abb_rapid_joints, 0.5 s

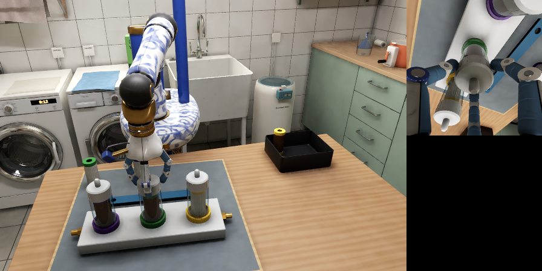R joints -21 46 -35 71 26 70 167, 624 9 1028, 0 0 -100, -100 3 0, 58, tips 0 -36 147, 32 18 147, -33 19 146. Torso joints 582. Base. Camera 1278 70 1507, -88 11 -47, 13 99 -2
MoveAbsJ [-20.6,45.8,-35.1,71.2,26.1,70.5,167.0], vmax, fine, tool0;
g_MoveTo 57.5;
Set_thumb [0.0,-36.0,146.8];
Set_index [31.9,18.4,146.5];
Set_middle [-32.6,18.6,146.3];
Set_torso [582.0];
Set_base [0.0,0.0,0.0];

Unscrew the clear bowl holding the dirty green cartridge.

MoveAbsJ [-20.6,45.7,-35.1,71.3,26.1,70.5,167.0], vmax, fine, tool0;
g_MoveTo 36.9;
Set_thumb [0.0,-16.2,140.0];
Set_index [8.8,5.0,137.0];
Set_middle [-10.1,5.7,137.7];
Set_base [-0.1,-0.1,0.0];
